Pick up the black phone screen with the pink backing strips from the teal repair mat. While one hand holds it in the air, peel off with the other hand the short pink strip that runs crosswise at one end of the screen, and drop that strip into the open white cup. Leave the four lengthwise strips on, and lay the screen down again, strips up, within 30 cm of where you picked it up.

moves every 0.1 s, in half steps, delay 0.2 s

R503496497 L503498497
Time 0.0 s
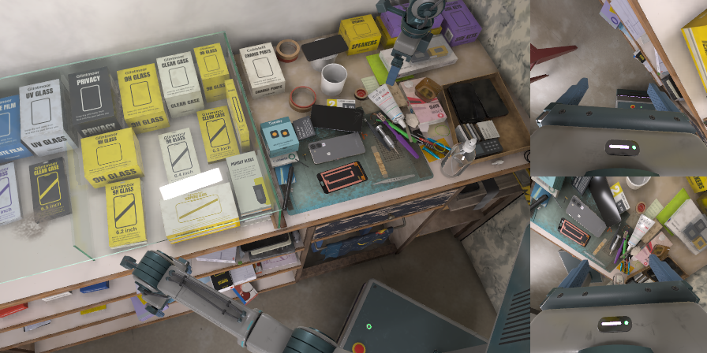C564 R581720435500600500547500588110e639596423 L441779301500600500547500588110e520710258

hold
R501498496499504502500
R498498493498508506500 L501496498
R493500489494516511500
R491500485491522514500
R487500484488530518500
R484498482484536523500
R480498481480544528500
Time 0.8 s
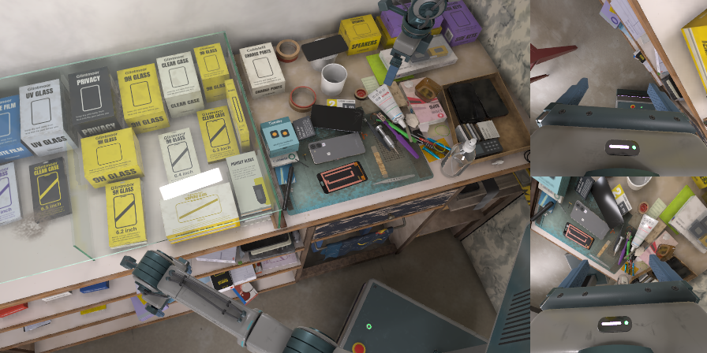C564 R580721434494600496555506583110e642598424 L441779301500600500547500588110e520710258

R475496480476550529500
R471494482472558534500
R464490484468564536500
R462486487463572539500
R459480490457576540500
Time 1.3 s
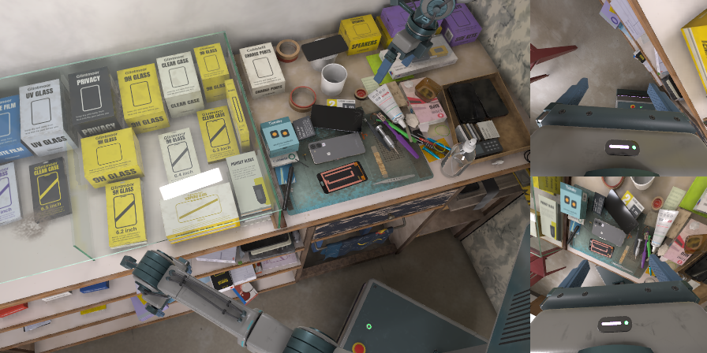C564 R575721431472595487575530558110e655605426 L441779301500600500547500588110e520710258

R458474497453582542500
R459470505446586544500
R461468512440590544500
R465466521434594546500
R472466528428596547500
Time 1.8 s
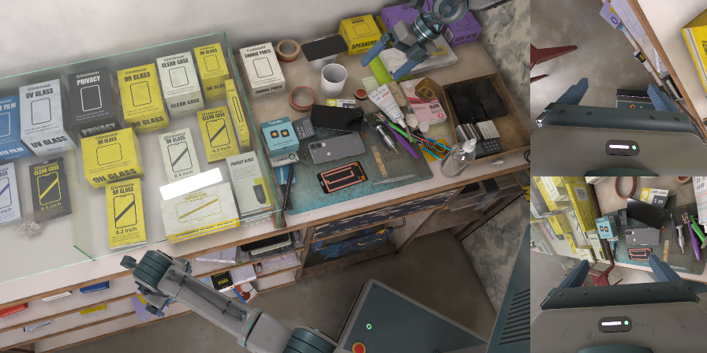C564 R565717431438577485578562498110e672620426 L441779301500600500547500588110e520710258

R479470535422598548500
R487474541417596548500
R496484543411596549500
R504494545404594548500
R510508542399594547500
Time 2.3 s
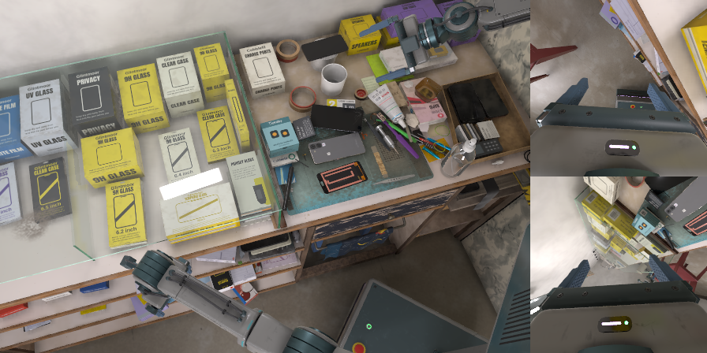C564 R560712438412548504529558424110e688645421 L441779301500600500547500588110e520710258

R515522535394592547500
R518538525391588548500
R519552515389584546500
R518566507390582542500
R517580504397582537500
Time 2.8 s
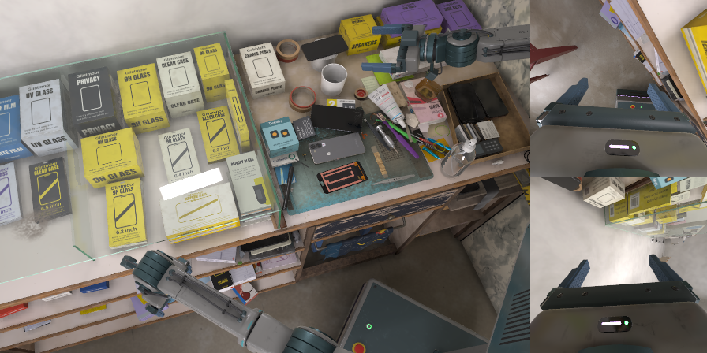C564 R561716446412532535460489409110e695675409 L441779301500600500547500588110e520710258

R521594509408582530500
R524606515418584521500
R528616513429584511500
R527622499432582504500
R521624478434576498500
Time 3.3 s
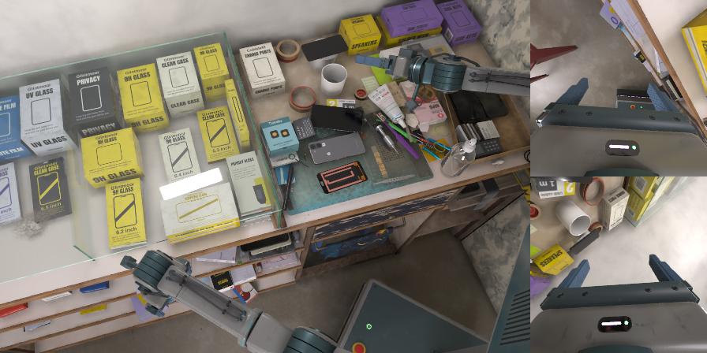C564 R565735449431544557433431472110e689704392 L441779301500600500547500588110e520710259

R511620455436572496500
R500612430437566495500
R490602411438560493500
R481590397441554490500
R474576386442548489500
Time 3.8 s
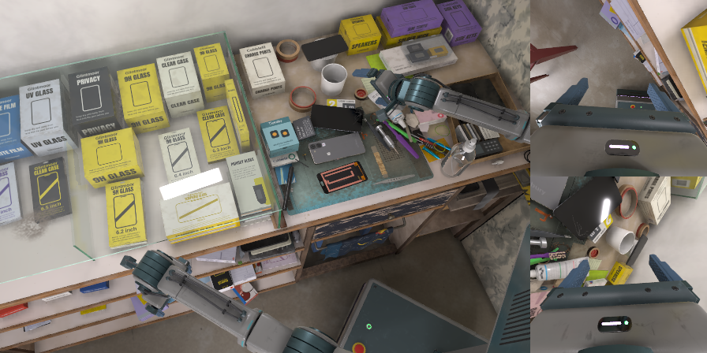C564 R568757444460570560434433534110e675722379 L441779301500600500547500588110e520710259

R468564378445542488500
R465548376448536488500
R462536376452532486500
R463524381455526486500
R462514389460522485500
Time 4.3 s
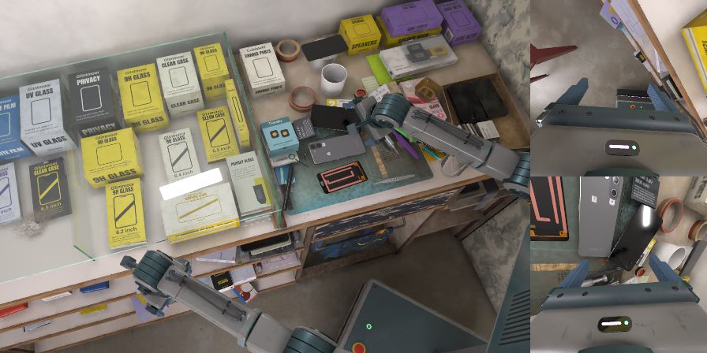C564 R562774420484593534451463579110e650736361 L441779301500600500547500588110e520710259

R467506398465518486500
R468500409470516489500
R475496420475512490500
R479494434478510492500
R483494448484506494500
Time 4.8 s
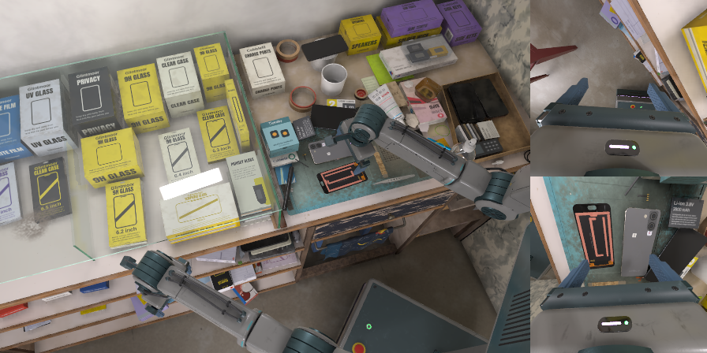C564 R555777400495599512461487591110e637738353 L441779301500600500547500588110e520710259

R488494464488504495500
R492496478
R499496489
hold
hold
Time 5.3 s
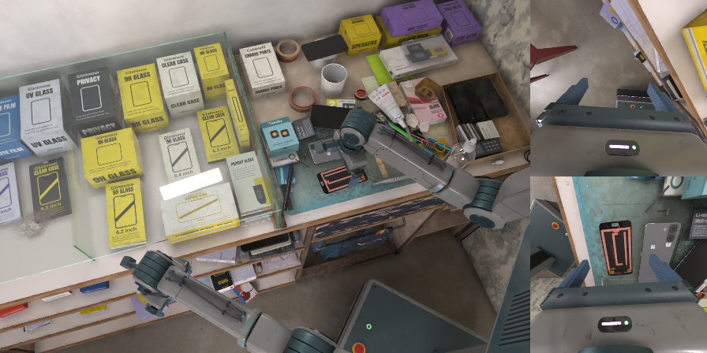C564 R551776390500600500465500594110e630739348 L441779301500600500547500588110e520710259

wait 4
R503496500
hold
hold
hold
R509518502500500500474
R516540506
R521556506
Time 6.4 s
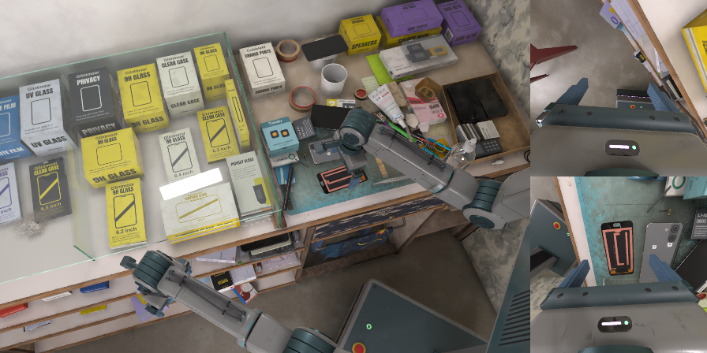C564 R552777390500600500465500594110e631739348 L441779301500600500547500588110e520710259

R518560507
R510550503
R506540499
R503528500
R501520498
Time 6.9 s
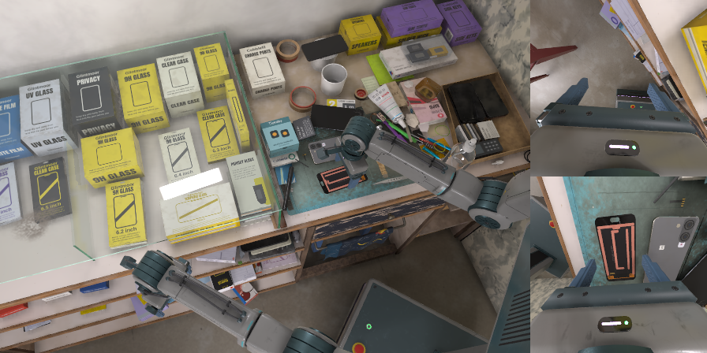C564 R555788391500600500465500594084e634739348 L441779301500600500547500588110e520710259

hold
hold
R501500498
hold
R501498498
hold
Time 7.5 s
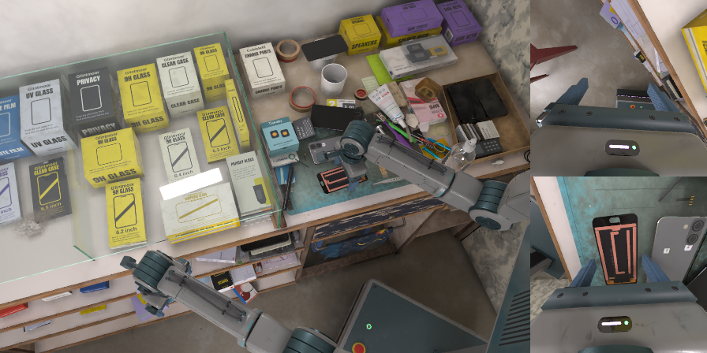C564 R555791391500600500465500594084e634739348 L441779301500600500547500588110e520710259

hold
R500500500499500502500
hold
R500502500
R501502498
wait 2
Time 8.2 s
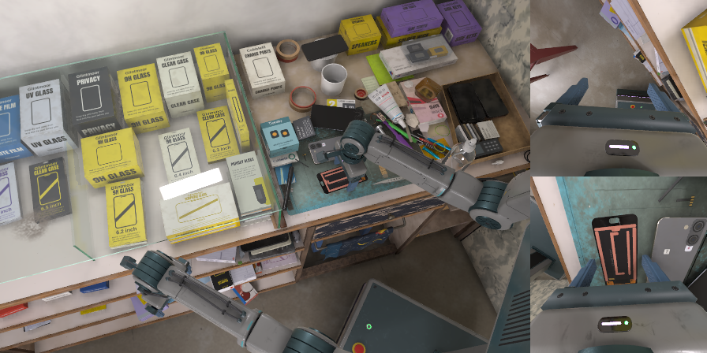C564 R554791391500600500465500594084e634739348 L441779301500600500547500588110e520710259

R501500498
R501500498500500500480
hold
hold
hold
hold
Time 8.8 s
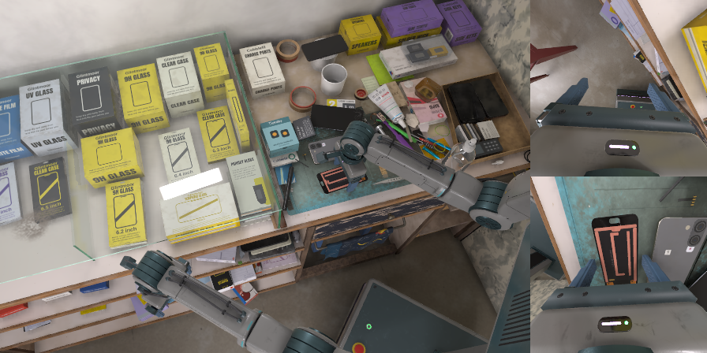C564 R554792391500600499465500594084e634739348 L441779301500600500547500588110e520710259

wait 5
R503500500
hold
R503502500
R501502498
hold
hold
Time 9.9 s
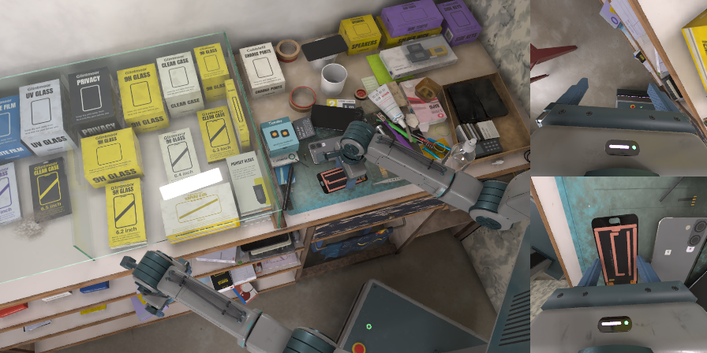C564 R554792391500600500465500594064e634739348 L441779301500600500547500588110e520710259

R501498498
R501496498500500500516
hold
hold
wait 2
R501500498
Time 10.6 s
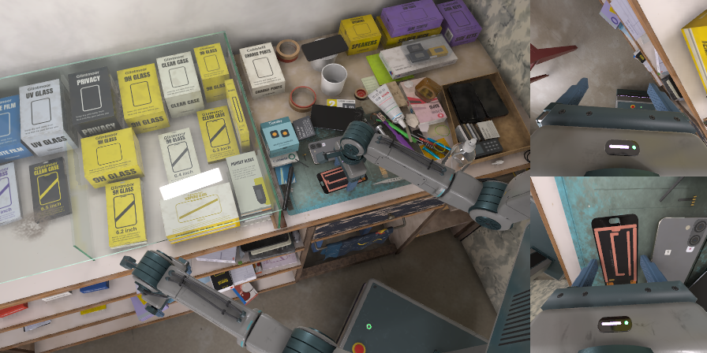C564 R554792391500600500465500594080e634739348 L441779301500600500547500588110e520710259

R501504498
R500506500
R503506500
hold
hold
hold
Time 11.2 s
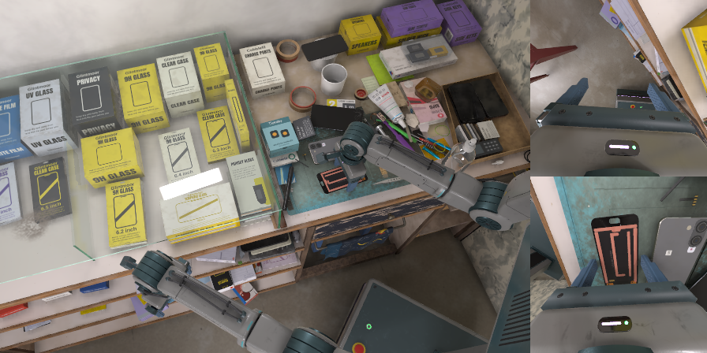C564 R554793391500600500465500594080e634739348 L441779301500600500547500588110e520710259

R501504498498502499484
hold
hold
hold
R503504500
hold
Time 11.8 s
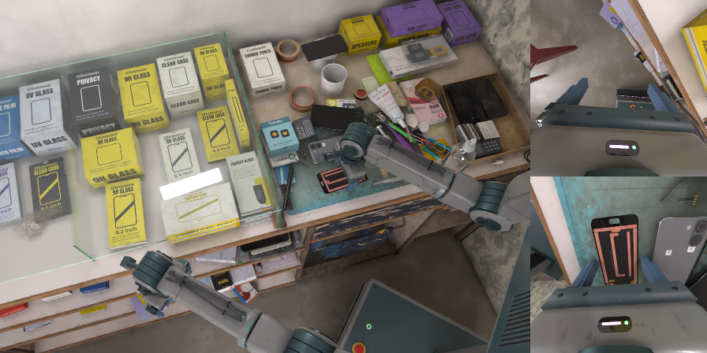C564 R554793391500600500466500594070e634739348 L441779301500600500547500588110e520710259

hold
hold
R503502500496500505500
R503502500494500511500
R503500500492500519500
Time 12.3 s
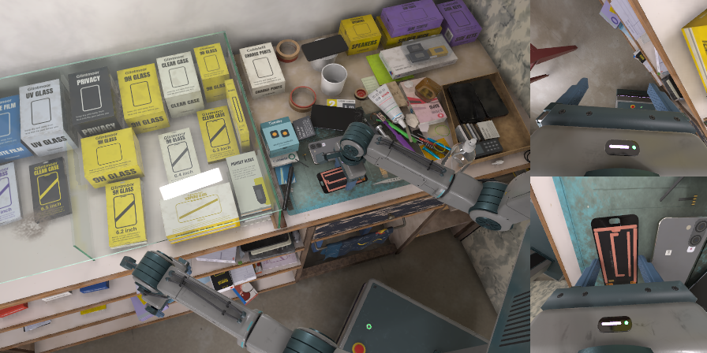C564 R554793391500600500466500594070e634739348 L441779301500600500547500588110e520710259

R503500500491500524500
R503500500490500525500
R503498500490500525500
hold
R503500500494500511490
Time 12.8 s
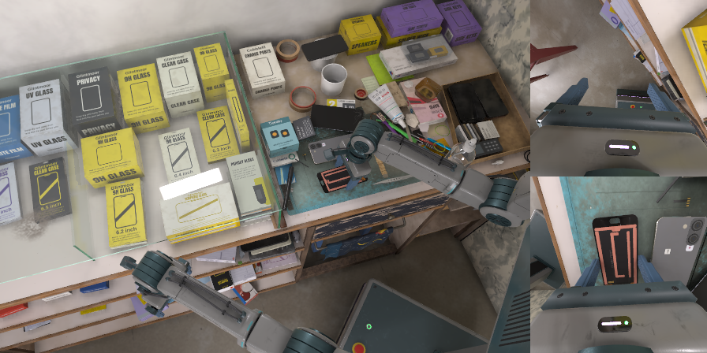C564 R554792391486599495466500594070e641739350 L441779301500600500547500588110e520710259

hold
R503500500
R501492498
R501482498
R500464500500500500500
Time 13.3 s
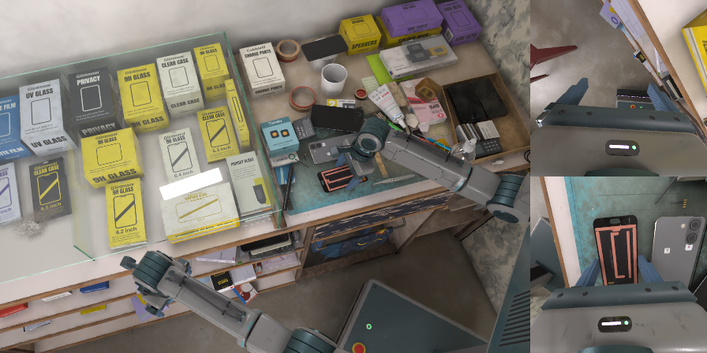C564 R555792391480598493466500594070e645739352 L441779301500600500547500588110e520710259

R502452501
R501458498
hold
hold
hold
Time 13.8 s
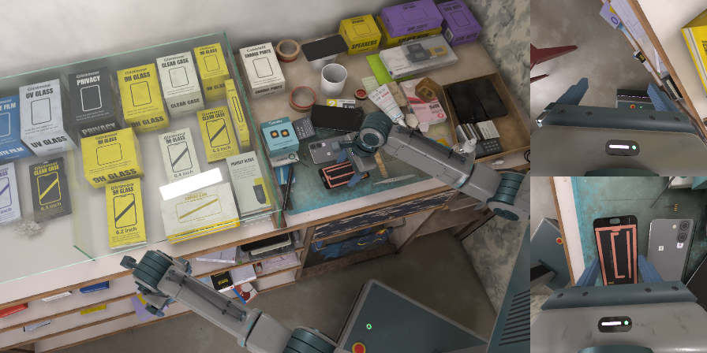C564 R555786391480598493466500594070e646738353 L441779301500600500547500588110e520710259

hold
R497462495496502502500 L502486507512502495482
R491426485491506505500 L503474515527502489500
R480400471480510509500 L504462524538504485500
R471398456470512512500 L506456528542506483500
R465404445463514514500 L510454532542506483500
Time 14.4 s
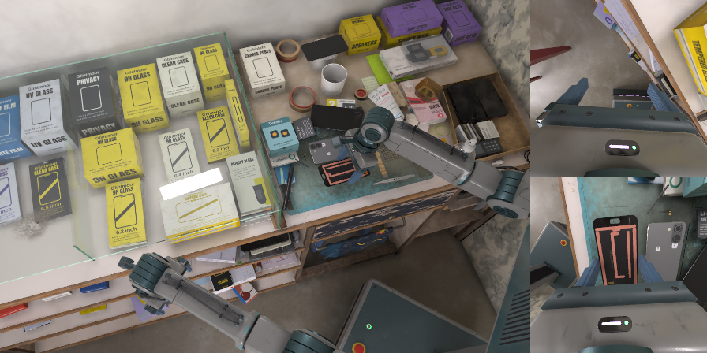C564 R553777389478597489468503595070e646738356 L441776303504599511548489587106e519710256

R460410441460512514500 L512450536544508484500
R457414442459512513500 L515448538544508484500
R454418442459510513500 L518444541545510486500
R450422441459508513500 L521442543544510487500
R446426443457508511500 L521440543544510487500
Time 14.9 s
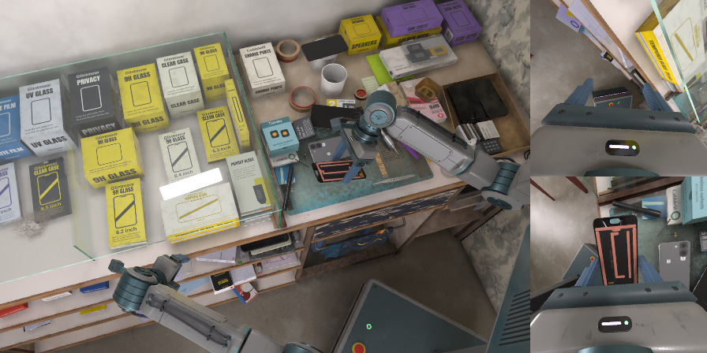C564 R545759378467588467475526593070e642736360 L443767311517591539549458576092e516710251

R442430445456508513500 L526440544544510487500
R438434449456508513500 L527438546544510487500
R434438451457506514500 L530436545544510487500
R430440456459506513500 L532434547544510487500
R428444459457508511500 L533432545544510487500
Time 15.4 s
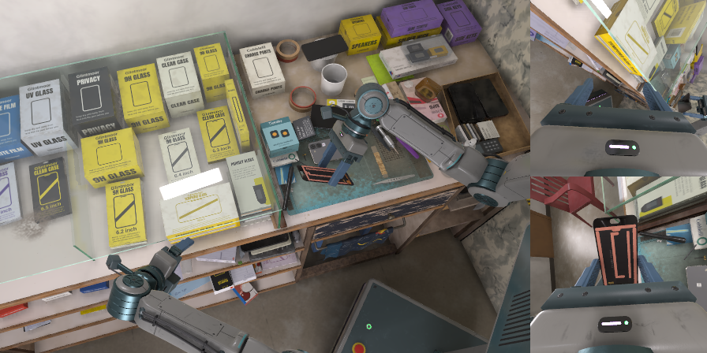C564 R533745368458572444477551583070e633736361 L448755320528573562549433556092e516710249

R424446461457508511500 L536432545544510487500
R420448463457508511500 L537432543544510487500
R417448466459508513500 L540432543543508486500
R416450467459510513500 L540432543543508486500
R412452469458510510500 L541432541544508484500
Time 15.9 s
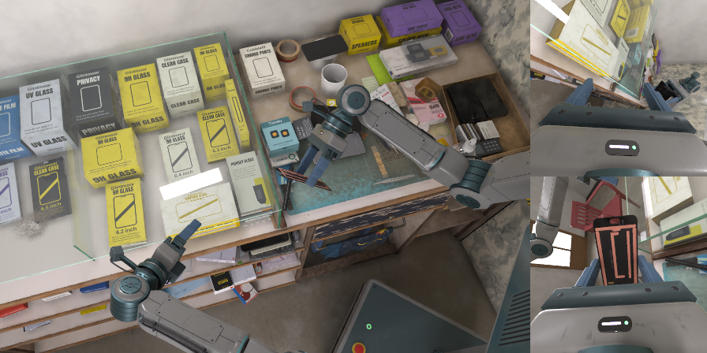C564 R517735360450549428476571566070e621735359 L455742329538548579545416530092e516711249

R409454469457512509500 L542432540544508484500
R406454470457512509500 L544434538544508484500
R404458468458512507500 L542434537544508484500
R402460469458512507500 L542434537542506483500
R399464466459514505500 L543434535544506481500
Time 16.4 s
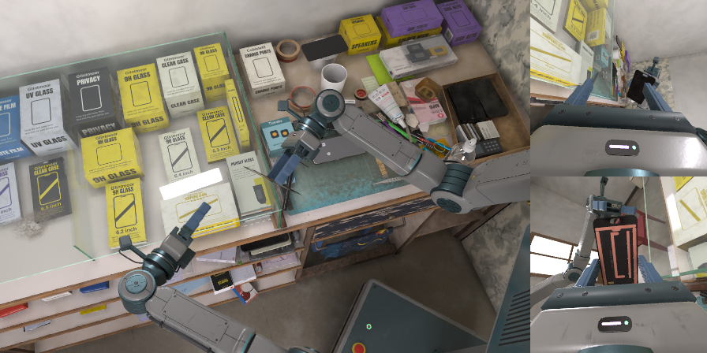C564 R498726354442523422475586544070e608732354 L463729338547518587536407500092e519712251

R401468466461514504500 L541438531541506482500
R428476474472510503500 L532456521530504486500
L520474511
hold
hold
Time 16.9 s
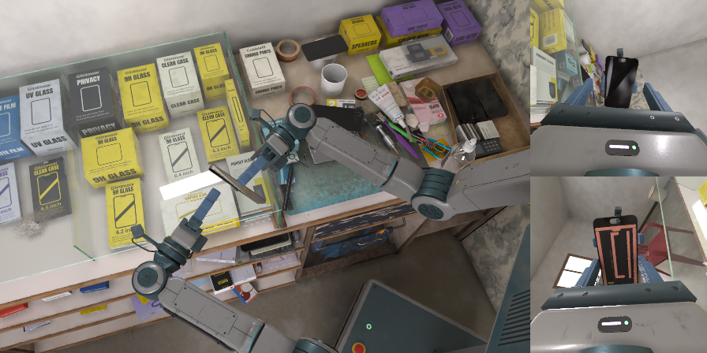C564 R480721348436502423475594524070e596728349 L470719344550492586525406477092e523714255

hold
hold
hold
hold
L503496500
L504494498
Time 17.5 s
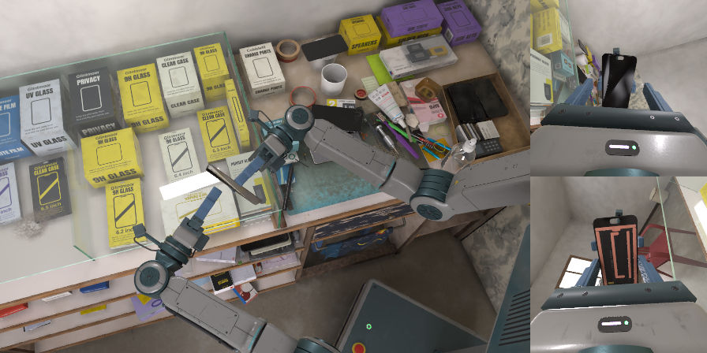C564 R480720348436502424475594524070e596728349 L470719344550491586525406476092e523714255

hold
L504496498
hold
hold
L513496519500500500492
L524496540500500503500
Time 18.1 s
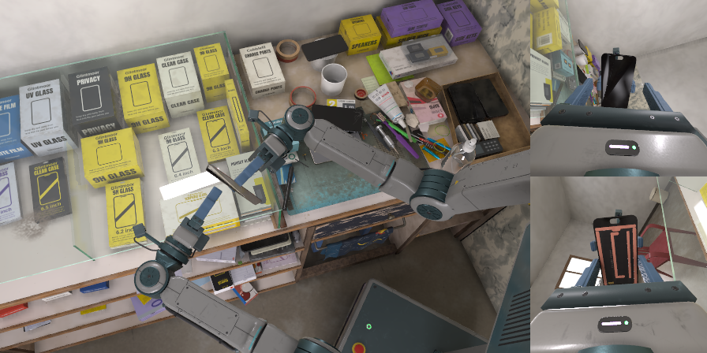C564 R480720348436502424475594524070e596728349 L470718344550491586525406476092e523714255

L534494556
L534494559
L524494543
L515494523
hold
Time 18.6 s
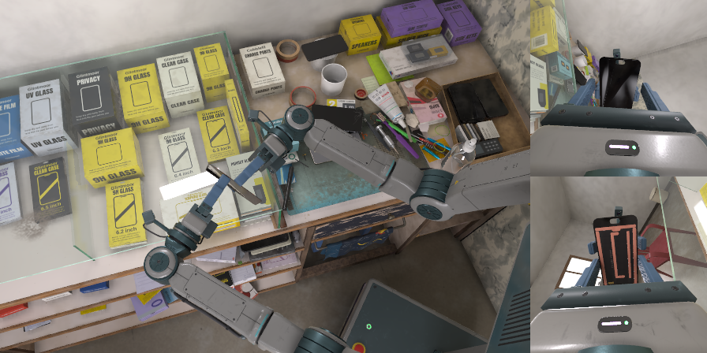C564 R480720349436502424475594524070e596728349 L475718353550492586526406476084e526714260

L503498500500500500460
L503498497500500500460
L503496500500500500460
L503496500
hold
hold
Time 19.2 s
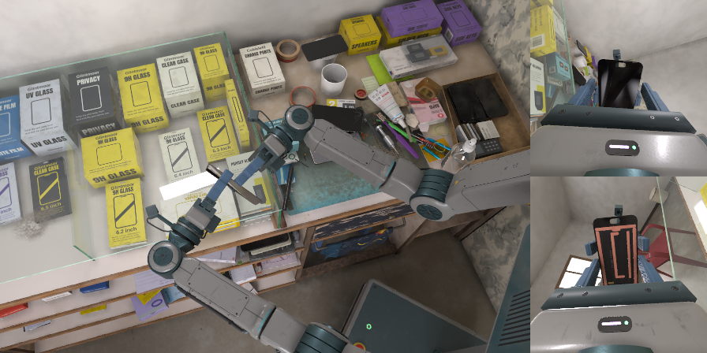C564 R480720348436502424475594524070e596728349 L476718354550492586526406476084e526714261

L503498497500500500460
L503496497500500500490
L503496497500500500490
L503496500500500500490
hold
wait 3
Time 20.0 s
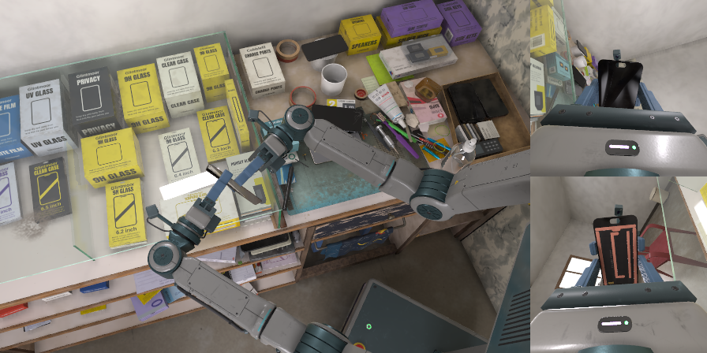C564 R480720349436502423474594524070e596728349 L476718354550492586526406476070e526714261

R501498498500500500514
hold
hold
L503496497
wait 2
R506494508501496498500
R514492527504486495500
R511484543509482492460 L503498500
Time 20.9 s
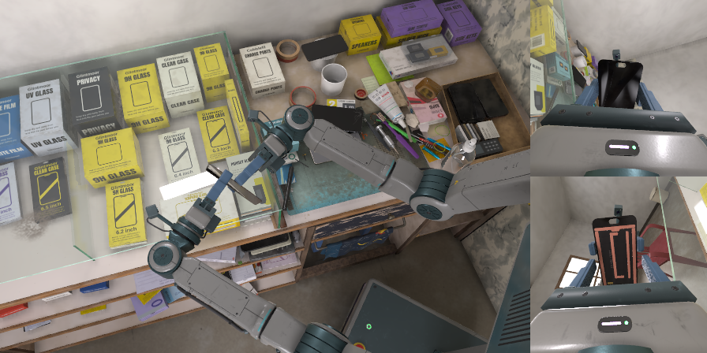C564 R480721348436502423475594524084e596728349 L476718354550492586526406476070e526714261

R495470547517486488460
R475460539523494485460
R462454528525498485500
R455452517527500483460
R450452511527500483464
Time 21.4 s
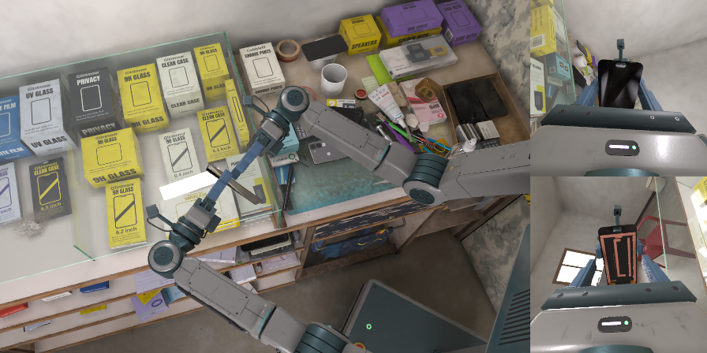C564 R479716356443513419479593530067e588722359 L476718354550492586526406476070e526714261

R455460502521500487500
R464474491513500490500
R479488485
hold
hold
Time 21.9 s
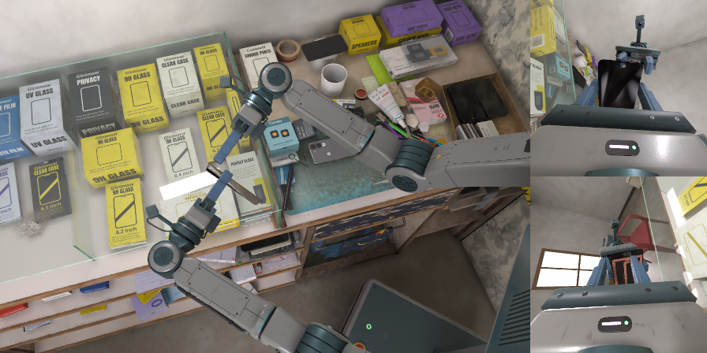C564 R470709358445530422488589543023e578713360 L476718354550492586526406476070e526714261

hold
hold
hold
hold
hold
R499498494
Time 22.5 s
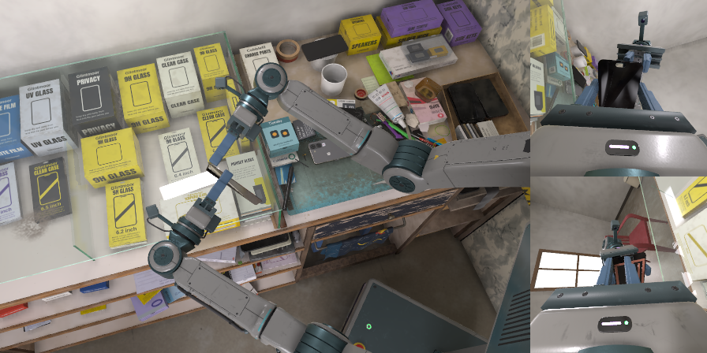C564 R469709356445531422488589544020e578713359 L476718354550492586526406476070e526714261

R499500492
R499500489
R499500489
hold
hold
R499498494
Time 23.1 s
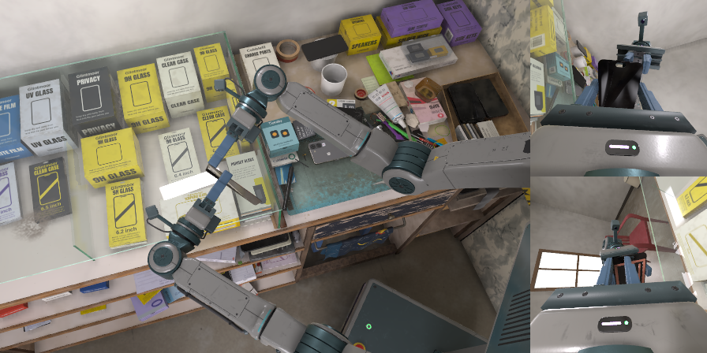C564 R468709355445531422488589544020e577713358 L475718354550491586525406476070e526714261

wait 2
R500502497
R500504497
R500506500
R500508500
R499510502
R499510502
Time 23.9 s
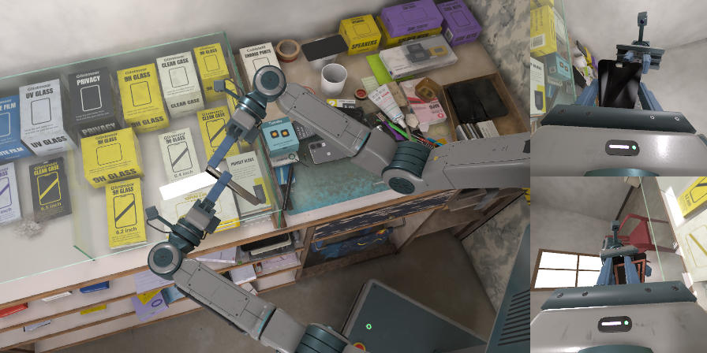C564 R468710355445531422488589544021e577713358 L475718354550491586525406476070e526714261

R500510500
R500508500501500498500
hold
R501506498
hold
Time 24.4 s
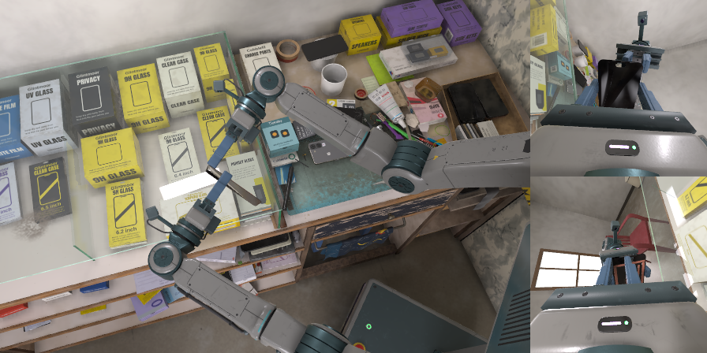C564 R468711356445530422487590543021e577713359 L475719354550492586525406477070e526714261

hold
hold
R503508500
hold
hold
R503508500
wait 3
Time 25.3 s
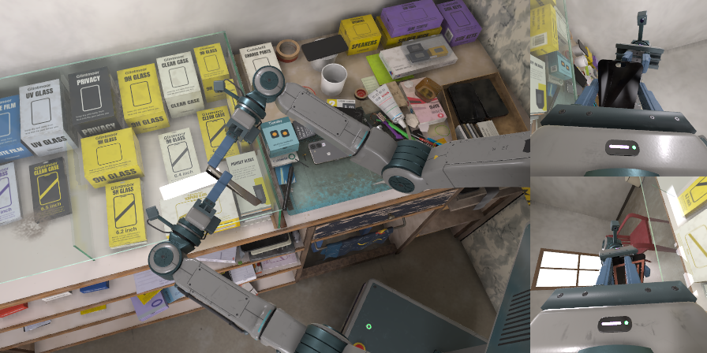C564 R468711356446530422488590543021e577713359 L475719354550493586525406477070e526714261

R503506500
hold
hold
R502506501
hold
hold
R504508501
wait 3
R501500498
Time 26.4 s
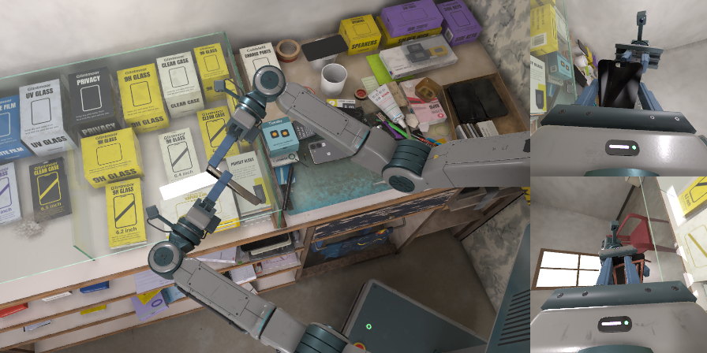C564 R468712357446530422488590543021e578713359 L475718354550492586526406476070e526714261

hold
R501498498
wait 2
R503498500500500500480
hold
R502496501
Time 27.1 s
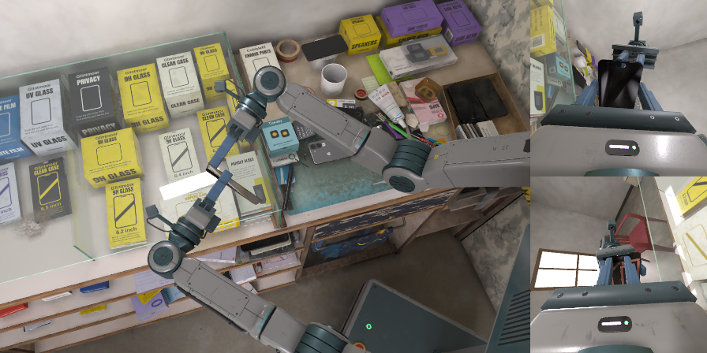C564 R468712357446531422488589543020e578713359 L475718354550492586526406476070e526714261

hold
hold
hold
R505498504
R506502508
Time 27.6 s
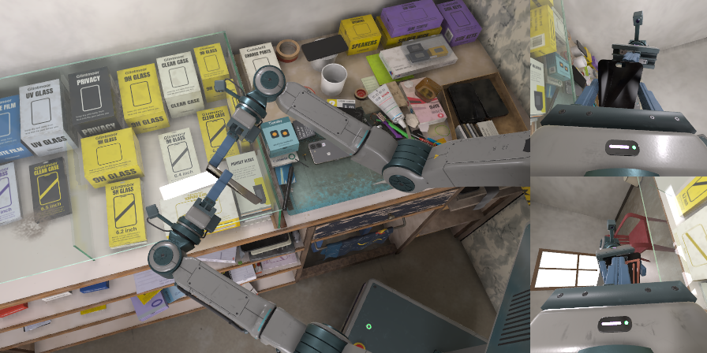C564 R468712357446531422488589543000e578713359 L476718354550492586526406476070e526714261

R509506515
R508512522
R510516529
R512522536
R514526543
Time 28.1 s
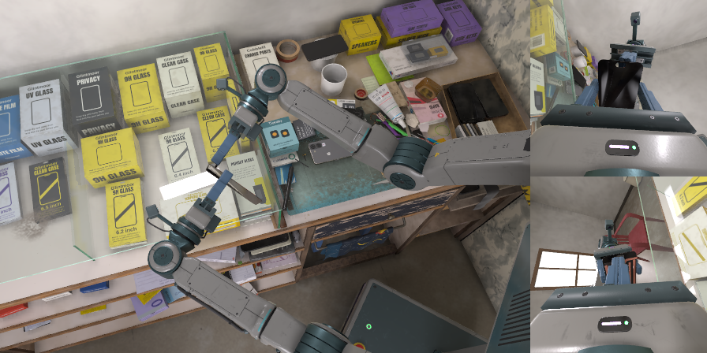C564 R469713360446531422488589543000e578713361 L476718354550492586526406476070e526714261

R516530547
R519526549
R520522548
R516512534
hold
